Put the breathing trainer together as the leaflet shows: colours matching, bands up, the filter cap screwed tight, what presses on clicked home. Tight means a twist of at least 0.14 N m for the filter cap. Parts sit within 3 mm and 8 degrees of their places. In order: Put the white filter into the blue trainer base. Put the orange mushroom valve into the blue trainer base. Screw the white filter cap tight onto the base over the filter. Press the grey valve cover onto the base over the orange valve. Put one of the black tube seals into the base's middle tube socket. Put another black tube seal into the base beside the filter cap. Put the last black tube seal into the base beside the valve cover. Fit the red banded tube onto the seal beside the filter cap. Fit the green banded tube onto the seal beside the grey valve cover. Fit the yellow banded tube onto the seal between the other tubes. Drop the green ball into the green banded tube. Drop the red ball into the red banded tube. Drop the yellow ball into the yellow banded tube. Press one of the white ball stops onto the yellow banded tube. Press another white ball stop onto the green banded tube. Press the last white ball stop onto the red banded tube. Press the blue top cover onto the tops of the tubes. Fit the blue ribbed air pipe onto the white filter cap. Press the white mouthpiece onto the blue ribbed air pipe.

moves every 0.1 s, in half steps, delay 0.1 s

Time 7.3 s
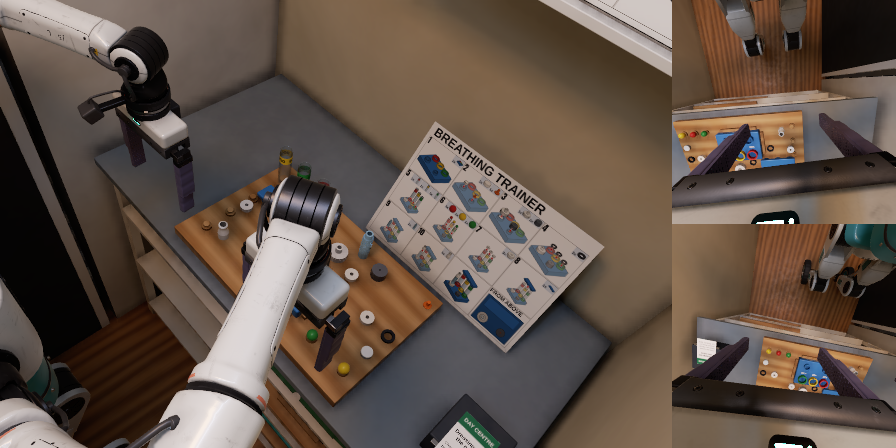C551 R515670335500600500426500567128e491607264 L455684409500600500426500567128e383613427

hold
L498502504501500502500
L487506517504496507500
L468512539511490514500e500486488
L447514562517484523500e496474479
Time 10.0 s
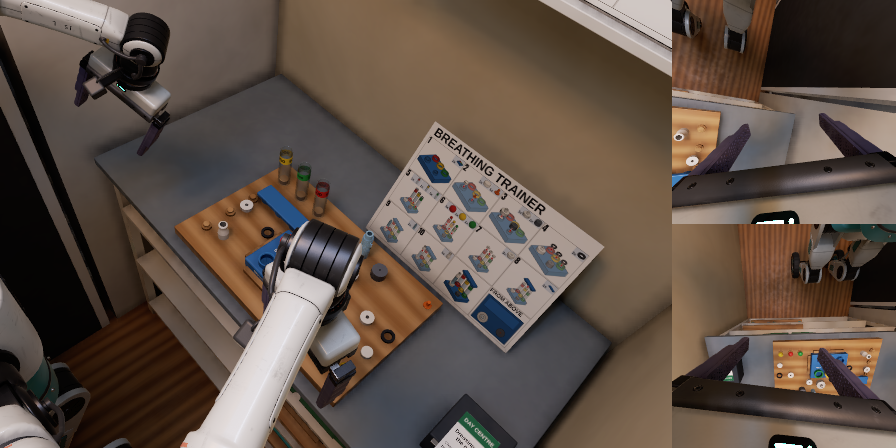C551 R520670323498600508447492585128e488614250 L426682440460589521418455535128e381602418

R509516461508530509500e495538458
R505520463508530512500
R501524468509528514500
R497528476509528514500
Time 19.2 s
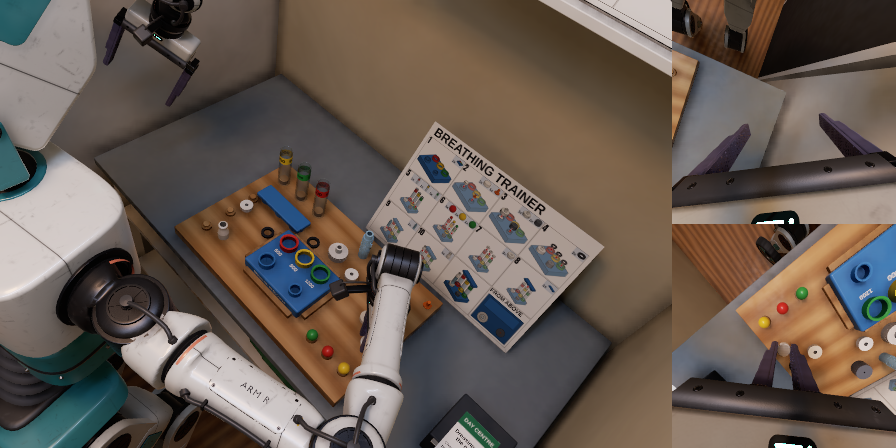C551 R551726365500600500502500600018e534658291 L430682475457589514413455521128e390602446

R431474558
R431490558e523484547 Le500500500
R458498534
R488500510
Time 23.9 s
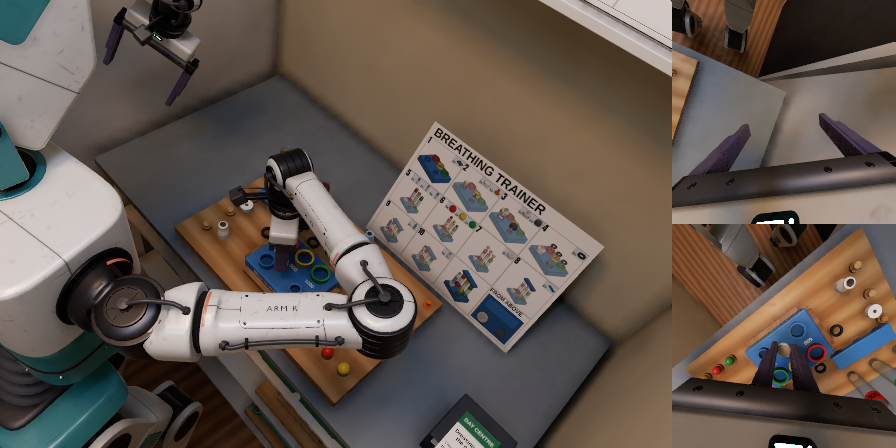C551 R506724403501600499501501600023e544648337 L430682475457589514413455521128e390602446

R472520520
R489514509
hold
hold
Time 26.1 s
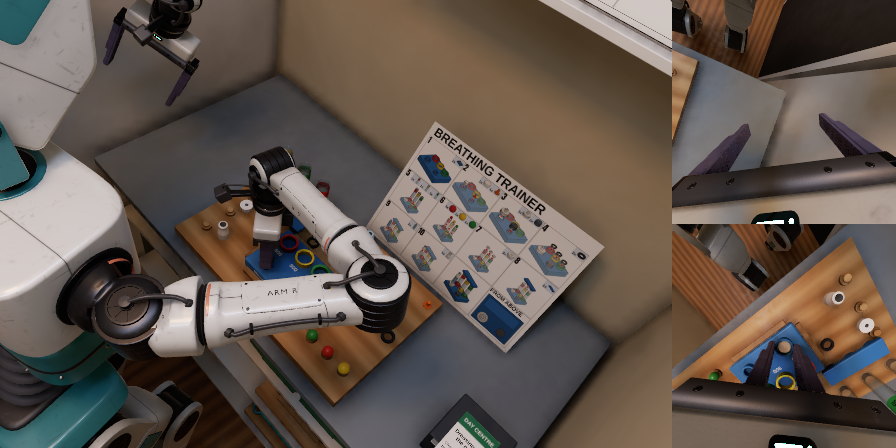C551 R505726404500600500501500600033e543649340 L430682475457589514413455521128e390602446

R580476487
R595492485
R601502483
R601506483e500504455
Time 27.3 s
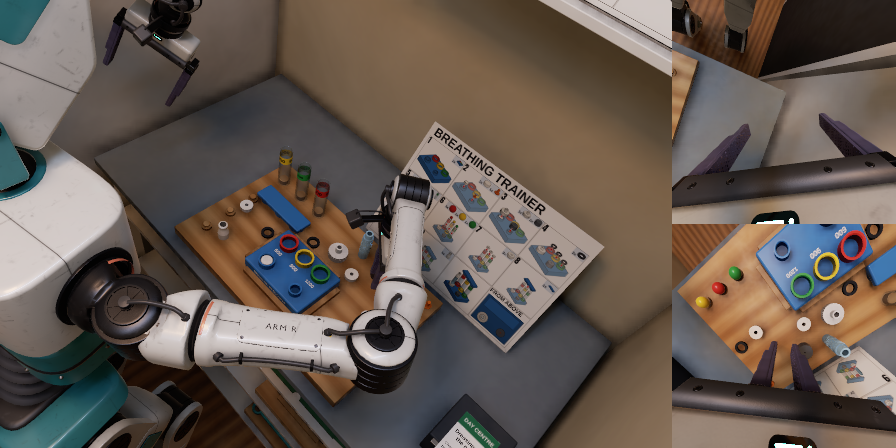C551 R569726394499600500501500600025e544653323 L430682475457589514413455521128e390602446

R597510485
R594514488
R575518491
R544522495
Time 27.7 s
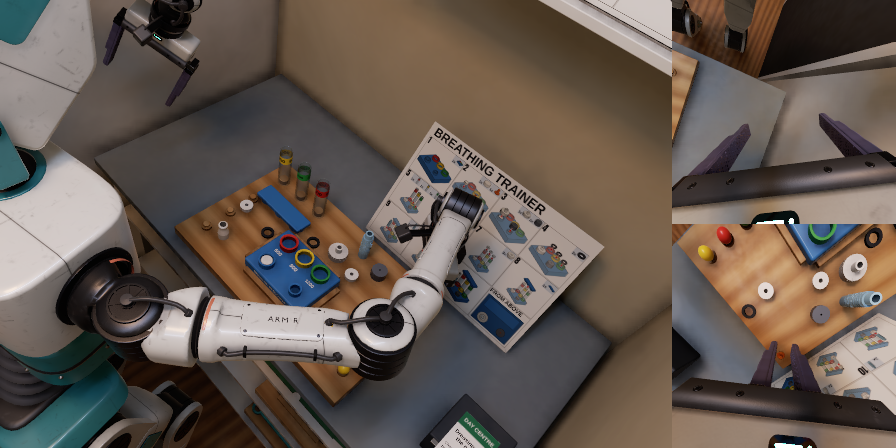C551 R587729390499600500502500600025e545655330 L430682475457589514413455521128e390602446

R519518500
R506508501
hold
hold
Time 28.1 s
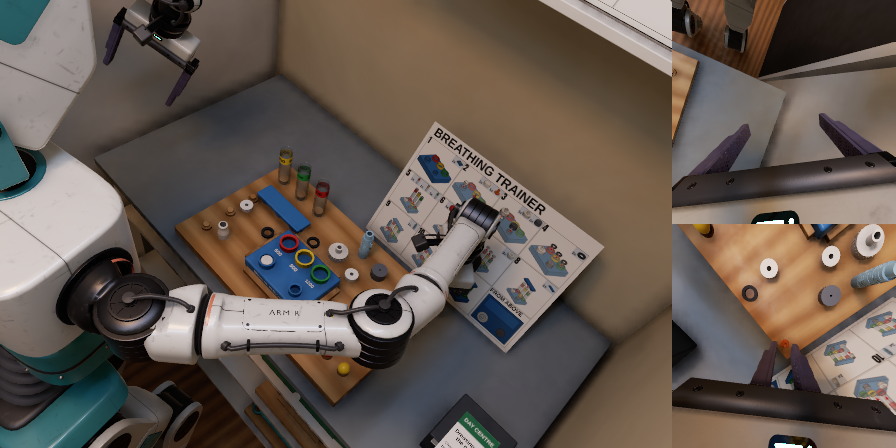C551 R591732390500600500501500600025e545656332 L430682475457589514413455521128e390602446

R501512502
R501524502
R499530503e499504506 Le500502500
R501526502
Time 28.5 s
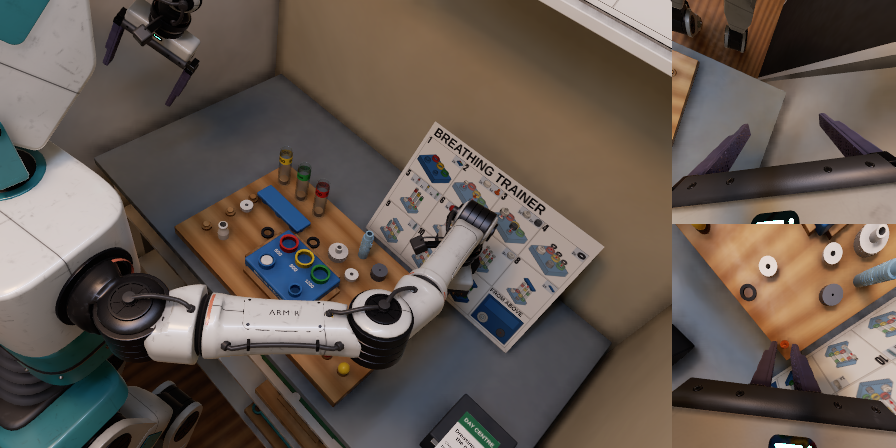C551 R591736390500600500501500600025e545657333 L430682475457589514413455521128e390602446

R500514500
R500506500
hold
R500500500500500500474
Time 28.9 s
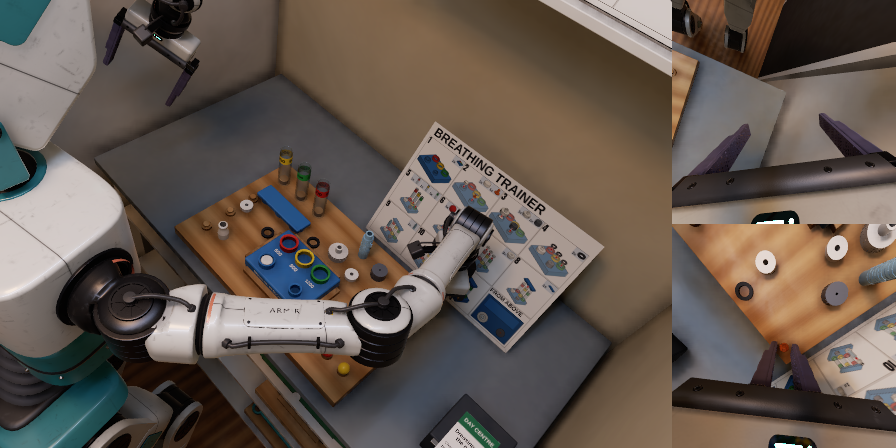C551 R591738390500600500501500600025e544657333 L430682475457589514413455521128e390602446

hold
hold
hold
hold
hold
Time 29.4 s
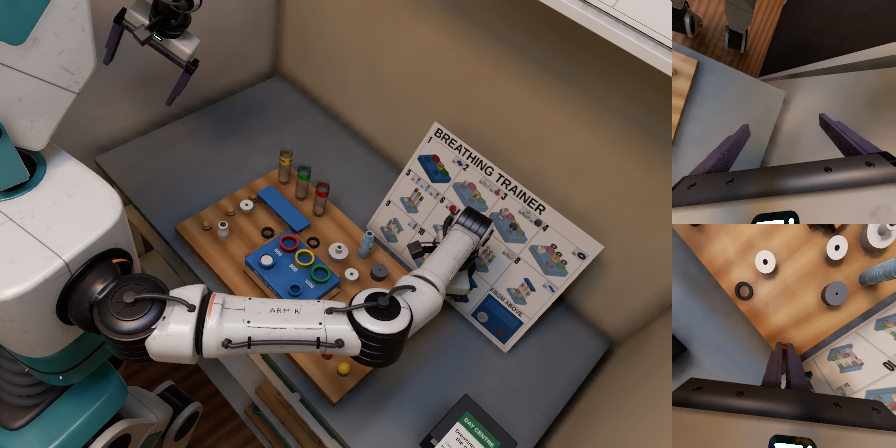C551 R591738390500600500501500600006e544657333 L430682475457589514413455521128e389602446

R500498500
R500486500
R497468499
R484444501
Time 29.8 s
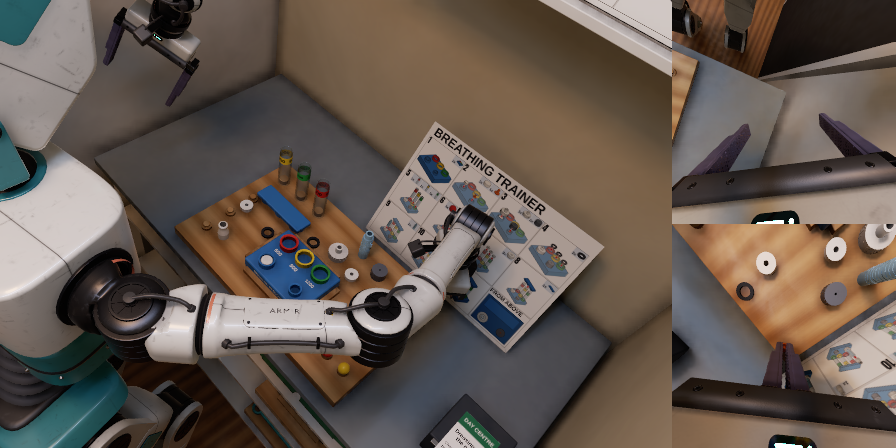C551 R591735390500600500501500600006e545656332 L430682475457589514413455521128e390602446

R466430498
R437444498
R413468498
R402486498
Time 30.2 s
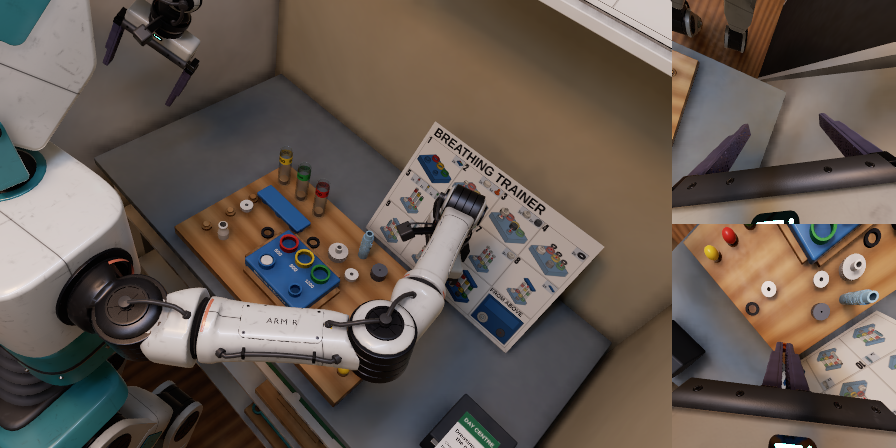C551 R576723390501600500501500600006e544652323 L430682475457589514413455521128e390602446

R398494496
R396498497
R396500497e496496479
R396500497e496494483
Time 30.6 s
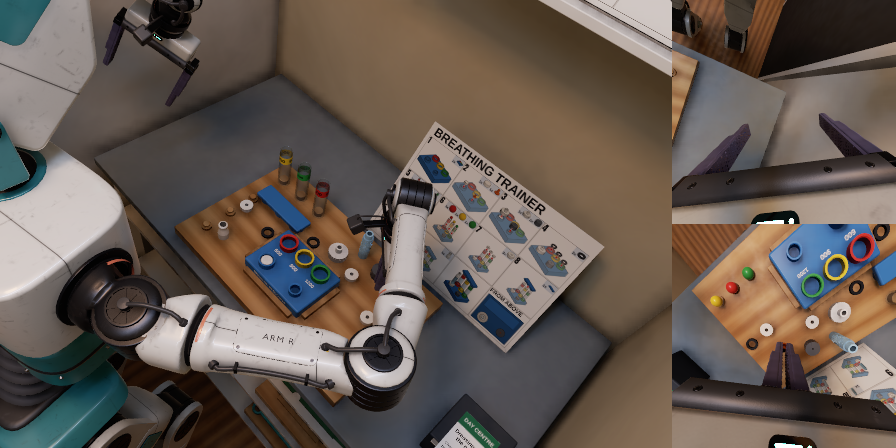C551 R553722389501600500501500600006e543652315 L430682475457589514413455521128e390602446

R396500497
R395500496
R396500497
R399504498
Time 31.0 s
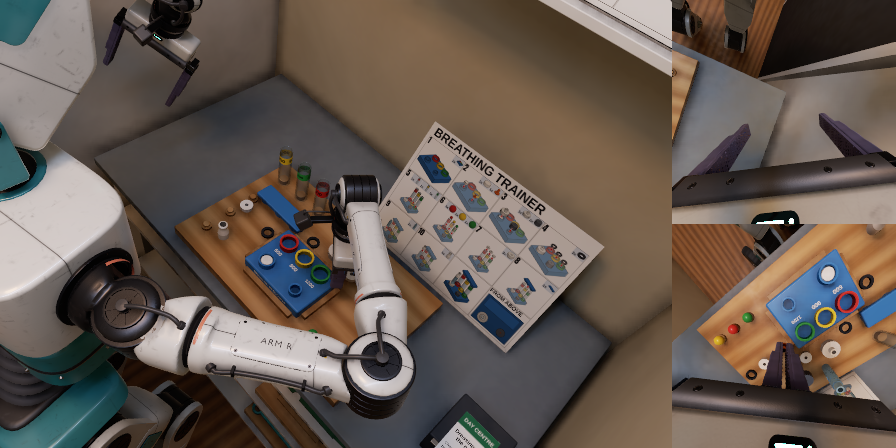C551 R534722389501600500502500600006e543652314 L430682475457589514413455521128e390602446

R409508499
R438516499
R467522500
R486516500
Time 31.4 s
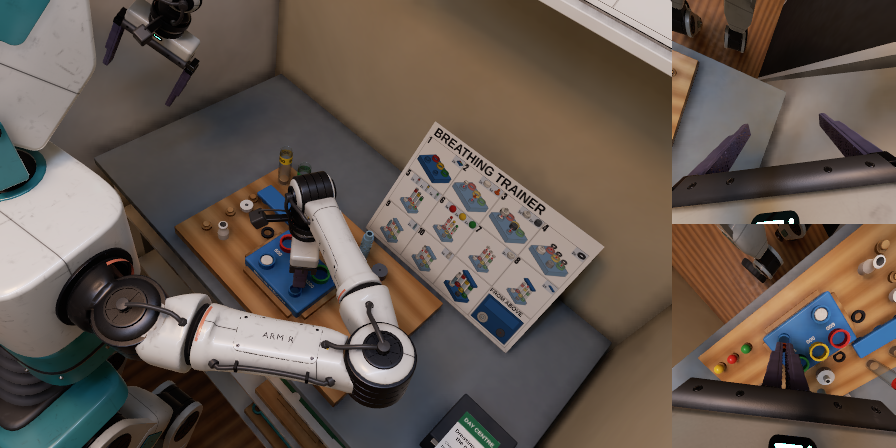C551 R520725389501600500501500600006e543652318 L430682475457589514413455521128e390602446

hold
R500500500
hold
R500502500
R502512499
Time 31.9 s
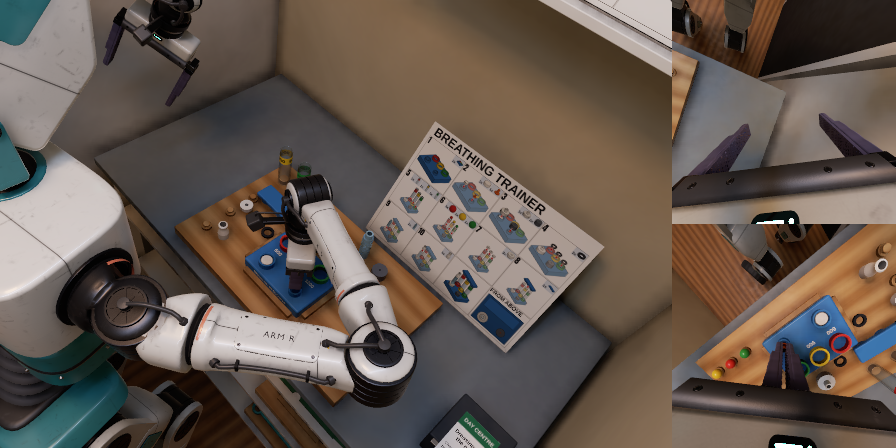C551 R519726389500600500501500600006e543652318 L430682475457589514413455521128e390602446

R502520499
R500524500
R500520500e500496500
R500512500e500494500
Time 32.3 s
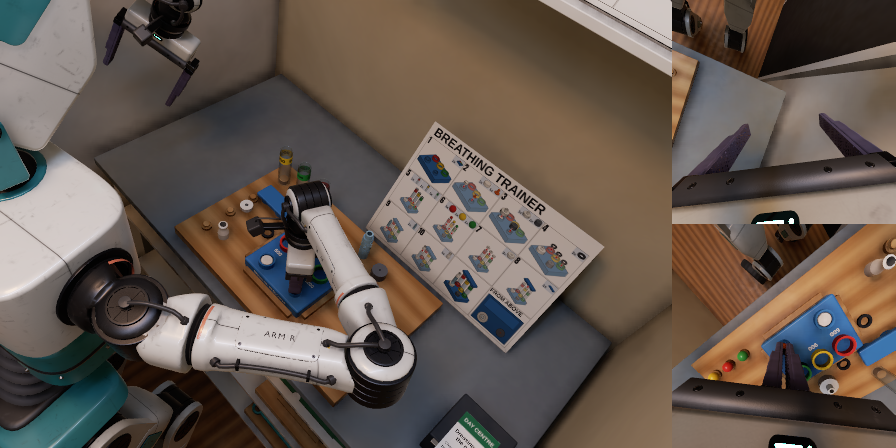C551 R519730389500600500501500600006e543653318 L430682475457589514413455521128e389603446

Re501500497
hold
hold
R500502500500500500510
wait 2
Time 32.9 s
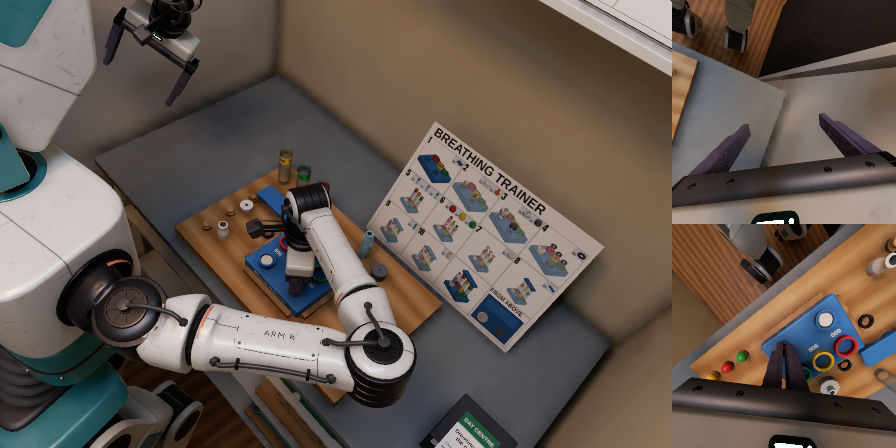C551 R519730389500600500501500600006e543653318 L430682475457589514413455521128e389603445

hold
hold
hold
R500494500
R500484500
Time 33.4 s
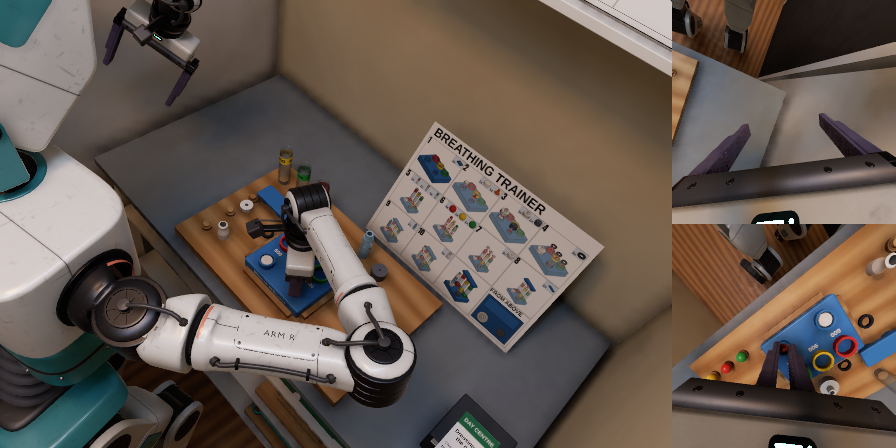C551 R519730389500600500501500600016e543653318 L430682475457589514413455521128e389603445

R508468509500498500500
R521454525500496500500
R533462545500492500540
R545490564500490500540
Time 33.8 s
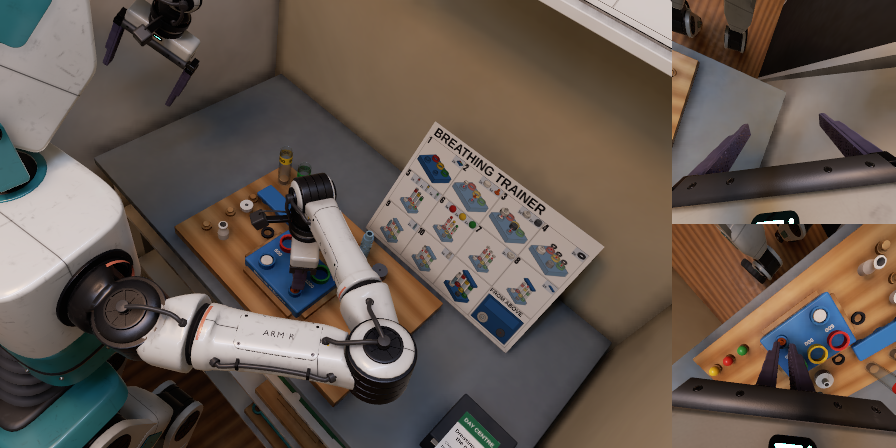C551 R522723392500600500499500600016e544650321 L430682475457589514413455521128e389603445

R552512571500488500540
R556520573500488500540
R555522572502488499540e499500565
R550522568502488499527e496500557
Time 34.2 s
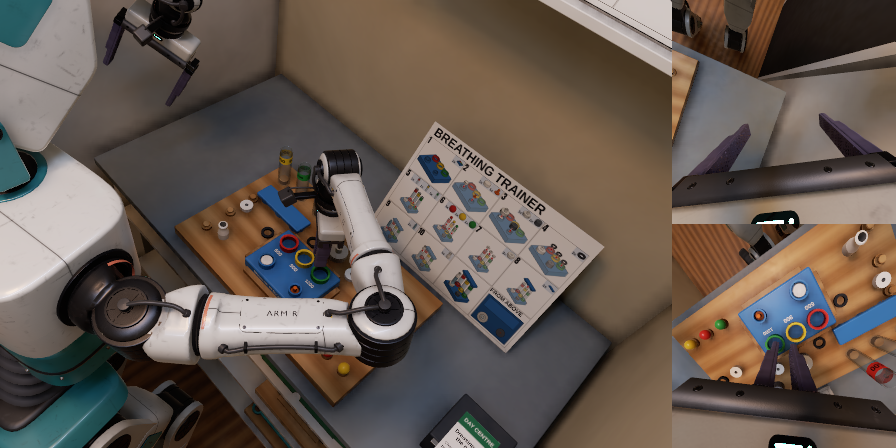C551 R535726410499600500489500599052e544650336 L430682475457589514413455521128e389602446

R542518554502492499500
R529514538502494499500
R516506521
R507502507
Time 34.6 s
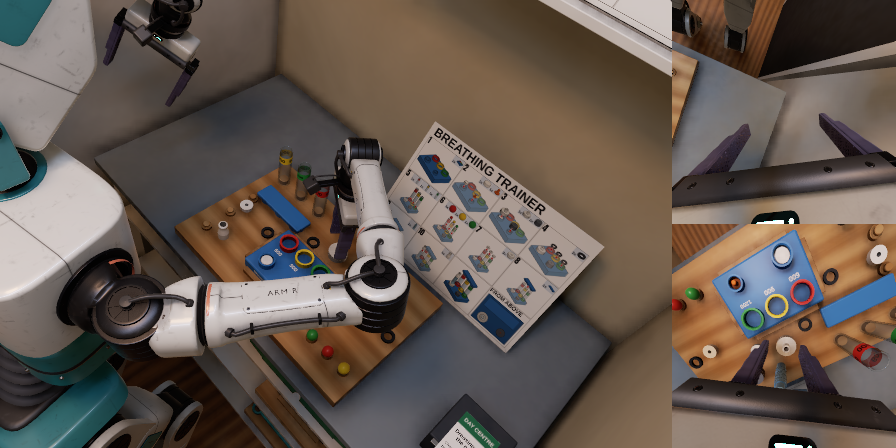C551 R542729418499600500484500599056e543651344 L430682475457589514413455521128e389602446

hold
hold
hold
hold
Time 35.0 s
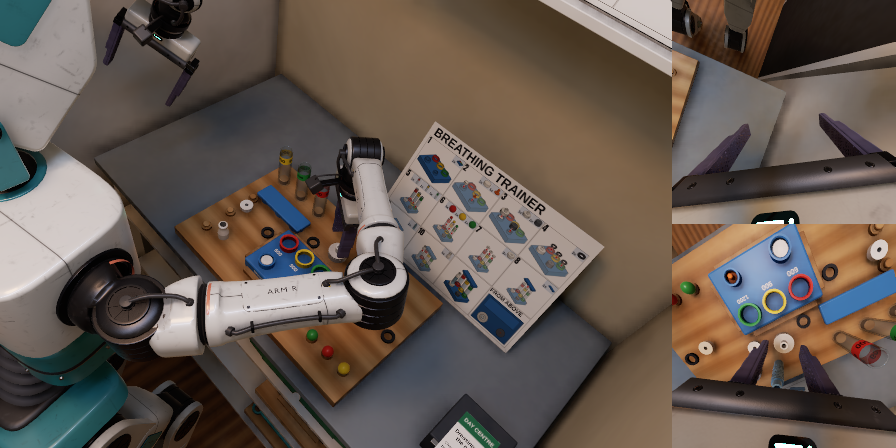C551 R542729418500600500484500599058e543651344 L430682475457589514413455521128e389602446

hold
R500510500
R500522500
R500538500
R500546500
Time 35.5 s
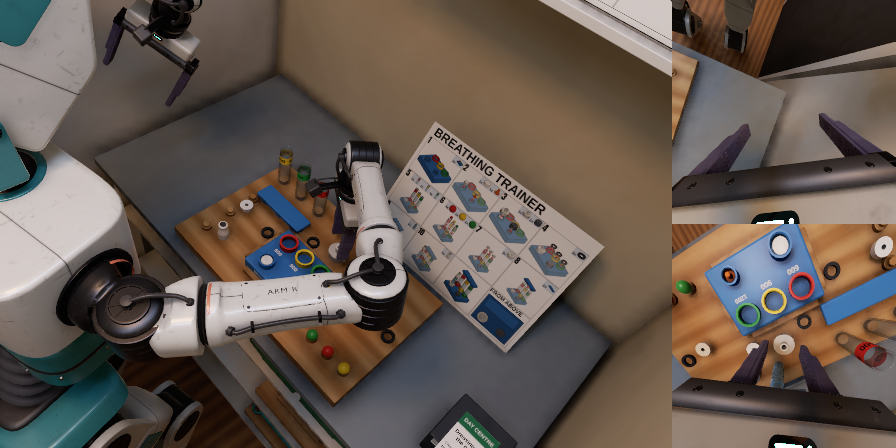C551 R542733418499600500484500599058e543653344 L430682475457589514413455521128e389602446

R502540499
R502528499
hold
R500504500
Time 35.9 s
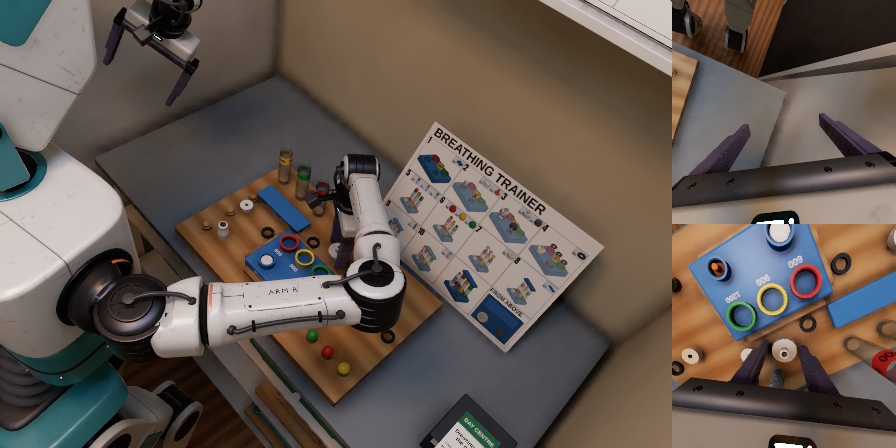C551 R542739418500600500484500599058e543656345 L430682475457589514413455521128e389602446

hold
R500500500499500498476
hold
hold
hold
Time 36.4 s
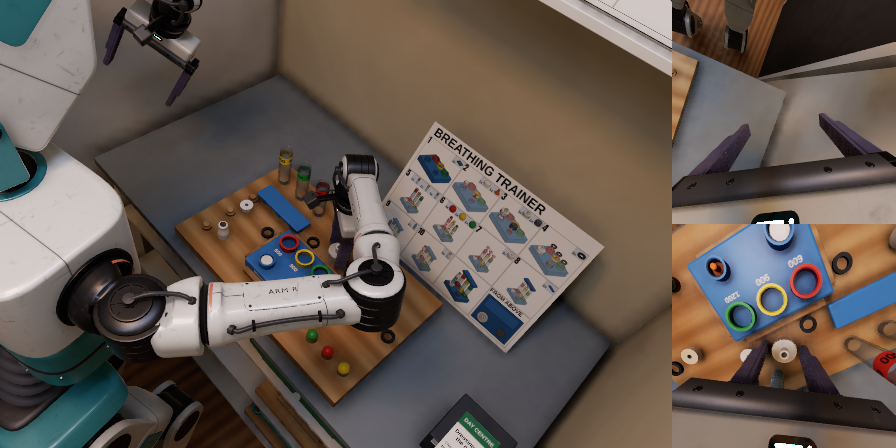C551 R542739418500600500484500599058e543656345 L430682475457589514413455521128e389602446

hold
hold
R500492500
R500476500
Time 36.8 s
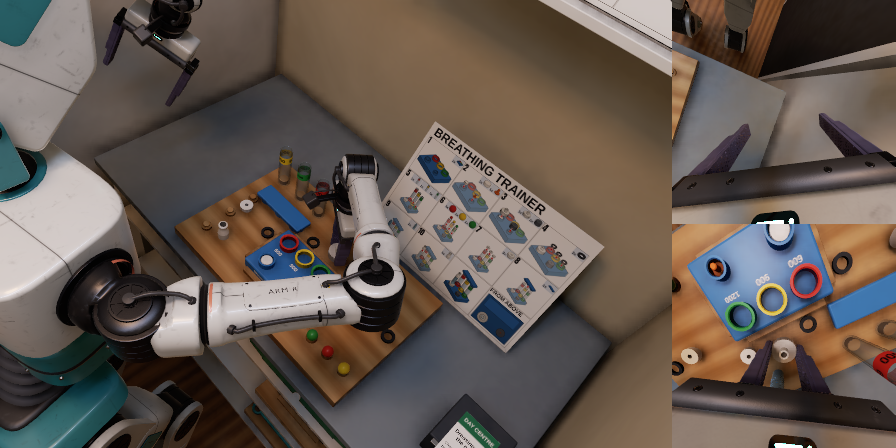C551 R542739418500600500484500599042e543656345 L430682475457589514413455521128e389602446

R489454498
R473432491
R449432483
R423454473e502476480
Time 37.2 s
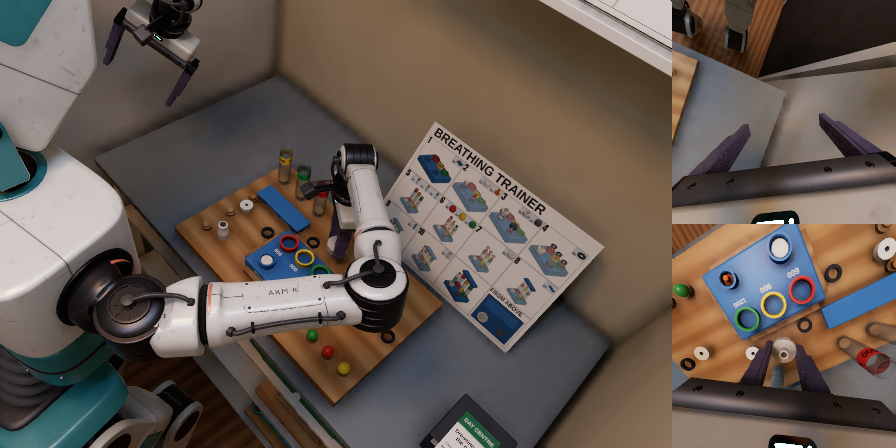C551 R536726416501600500484500599042e543651342 L430682475457589514413455521128e389602446

R408478466e501480483
R401492463
R401498463
R405500466
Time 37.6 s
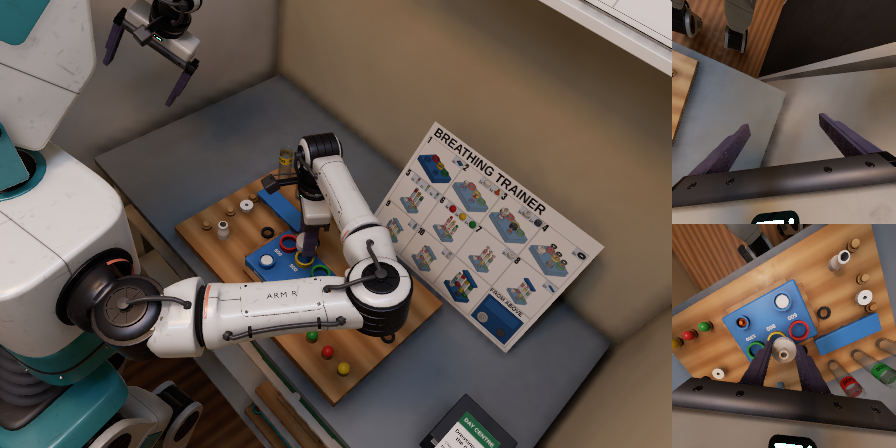C551 R516723409501600500484500599042e543648340 L430682475457589514413455521128e390602446

R422510471
R452520483
R477520493
hold
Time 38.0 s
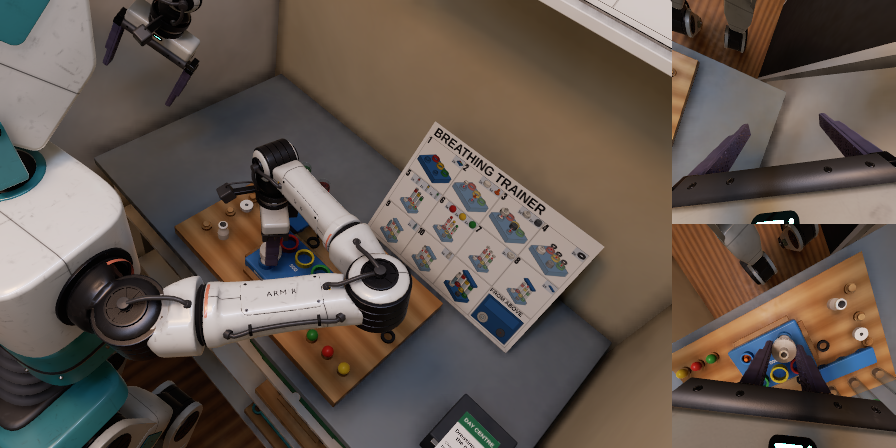C551 R504726405501600500484500599042e543649342 L430682475457589514413455521128e390602446

R499502498
hold
R500500500
R500506500
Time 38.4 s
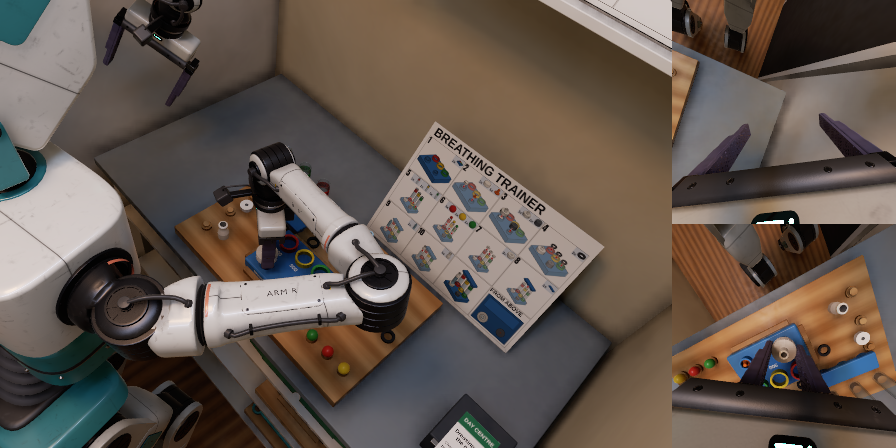C551 R504726405500600500484500599042e543649342 L430682475457589514413455521128e390602446

R500516500
R500522500
R500520500
R500514500
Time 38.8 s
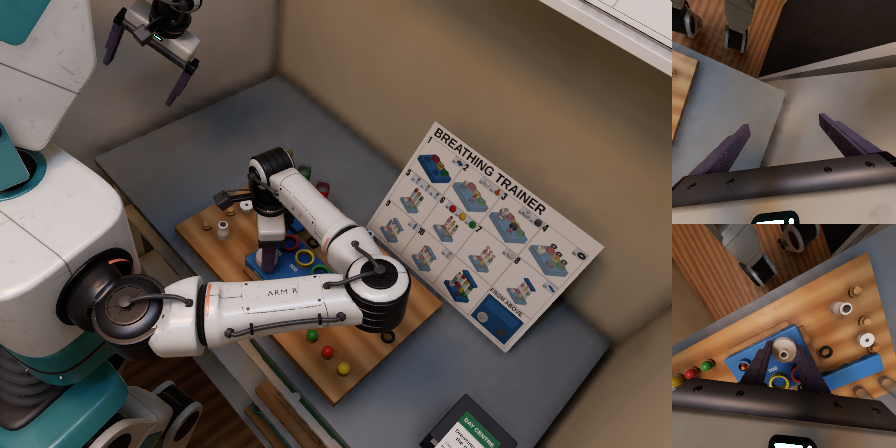C551 R504731405500600500484500599042e543651342 L430682475457589514413455521128e390602446

hold
hold
hold
R500506500500528500500e500494500
R500506500501558502500
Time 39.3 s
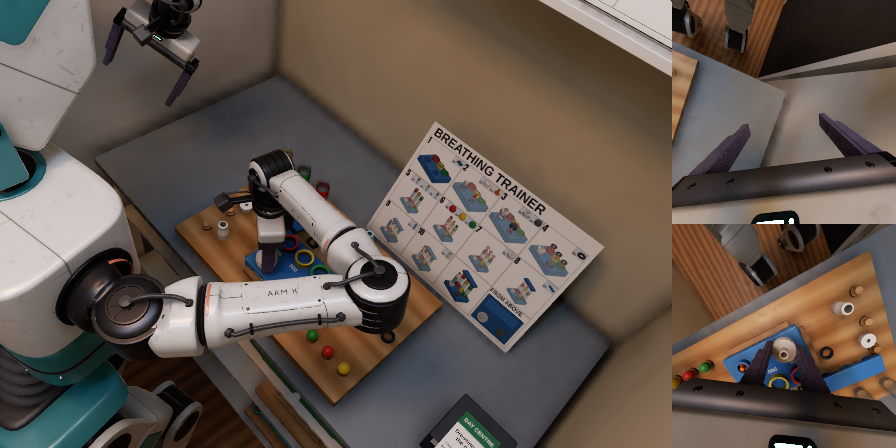C551 R504731405500600500487500599042e543650342 L430682475457589514413455521128e390602446

R500506500500584500500
R500504500500602500500
R500504500502610499500
R500504500500610500500e500498500
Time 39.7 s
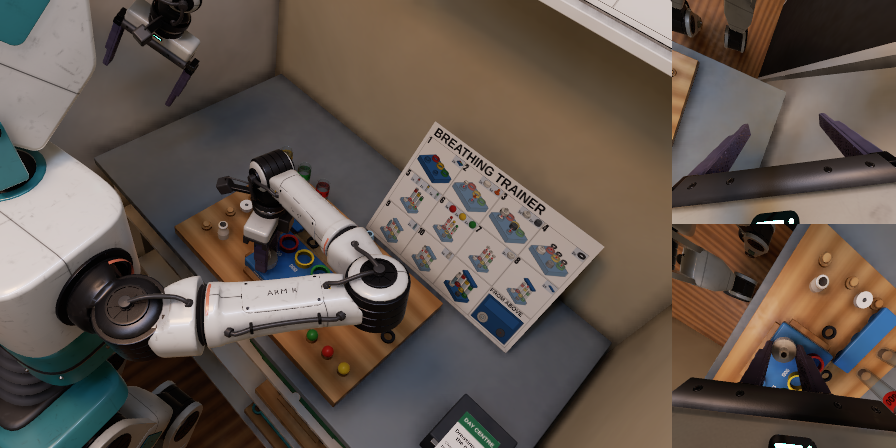C551 R504731405500600500559500580042e543651342 L430682475457589514413455521128e390602446

R500504500501610502500
R499504498502612499500
R499504498500612500500e500498500
R499504498500610500500
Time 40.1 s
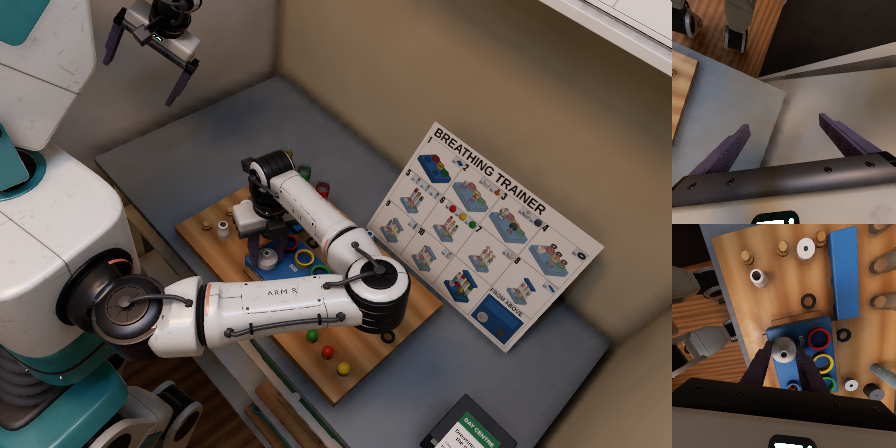C551 R504731405500600500598500521042e543650342 L430682475457589514413455521128e390602446

R499504498500610500500
R499504498500612500500
R499504498500612500500e500496500
R499502498500612500500
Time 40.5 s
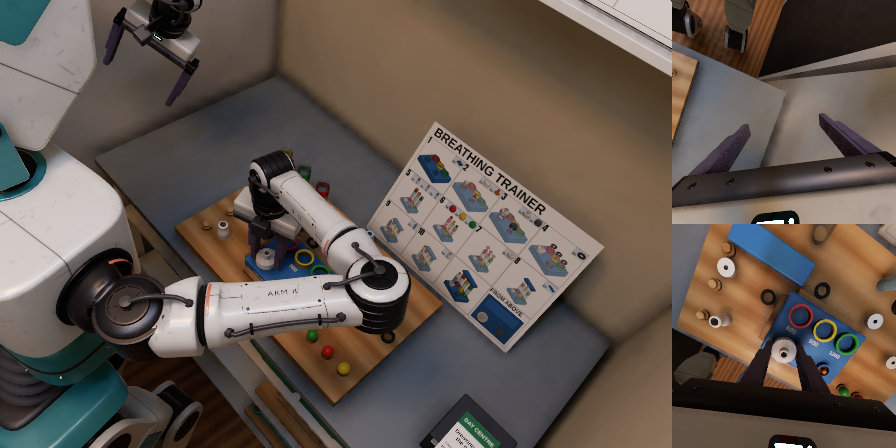C551 R504731405500600501574500433042e543650342 L430682475457589514413455521128e390602446

R497502499500612500500
R497502499501610502500
R497502499501610502500e501498497
R497502499501608502500
